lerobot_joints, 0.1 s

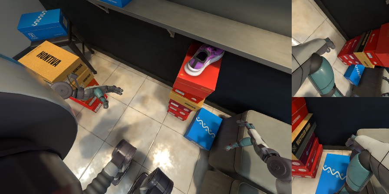R joints 32 50 -10 112 50 -49 39, 628 -323 397, -6 46 -89, 98 -13 -13, 119, tips 22 -44 130, 30 160 131, 6 160 132. L joints -20 31 31 135 89 -45 54, 362 308 527, 23 -94 -25, -66 -34 67, 119, tips 21 44 130, 30 -159 131, 6 -160 132. Torso joints 161. Base. Head 37 65. Camera 268 37 1071, 33 26 -91, 61 -79 0
{"right_j1.pos": 31.9, "right_j2.pos": 50.3, "right_j3.pos": -9.9, "right_j4.pos": 111.7, "right_j5.pos": 50.1, "right_j6.pos": -48.8, "right_j7.pos": 38.9, "right_grip.pos": 100, "right_thumb_x.pos": 21.5, "right_thumb_y.pos": -44.0, "right_thumb_z.pos": 130.3, "right_index_x.pos": 30.2, "right_index_y.pos": 159.9, "right_index_z.pos": 130.9, "right_middle_x.pos": 5.8, "right_middle_y.pos": 160.3, "right_middle_z.pos": 131.6, "left_j1.pos": -20.1, "left_j2.pos": 30.5, "left_j3.pos": 31.1, "left_j4.pos": 134.6, "left_j5.pos": 89.4, "left_j6.pos": -45.3, "left_j7.pos": 54.0, "left_grip.pos": 100, "left_thumb_x.pos": 21.1, "left_thumb_y.pos": 44.2, "left_thumb_z.pos": 130.2, "left_index_x.pos": 30.4, "left_index_y.pos": -159.3, "left_index_z.pos": 130.7, "left_middle_x.pos": 5.5, "left_middle_y.pos": -160.2, "left_middle_z.pos": 131.7, "t1.pos": 160.9, "forward.pos": 0.0, "left.pos": 0.0, "turn_left.pos": 0.0, "pan.pos": 37.4, "tilt.pos": 65.1}

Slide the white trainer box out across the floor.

{"right_j1.pos": 37.4, "right_j2.pos": 46.0, "right_j3.pos": -15.5, "right_j4.pos": 105.8, "right_j5.pos": 43.7, "right_j6.pos": -47.7, "right_j7.pos": 35.1, "right_grip.pos": 100, "right_thumb_x.pos": 21.9, "right_thumb_y.pos": -44.2, "right_thumb_z.pos": 129.9, "right_index_x.pos": 30.2, "right_index_y.pos": 159.8, "right_index_z.pos": 131.1, "right_middle_x.pos": 5.9, "right_middle_y.pos": 160.5, "right_middle_z.pos": 131.5, "left_j1.pos": -20.1, "left_j2.pos": 30.5, "left_j3.pos": 31.1, "left_j4.pos": 134.6, "left_j5.pos": 89.5, "left_j6.pos": -45.3, "left_j7.pos": 53.9, "left_grip.pos": 100, "left_thumb_x.pos": 21.2, "left_thumb_y.pos": 44.2, "left_thumb_z.pos": 130.2, "left_index_x.pos": 30.4, "left_index_y.pos": -159.3, "left_index_z.pos": 130.7, "left_middle_x.pos": 5.5, "left_middle_y.pos": -159.9, "left_middle_z.pos": 132.1, "t1.pos": 161.0, "forward.pos": 0.0, "left.pos": 0.0, "turn_left.pos": 0.0, "pan.pos": 37.4, "tilt.pos": 65.1}
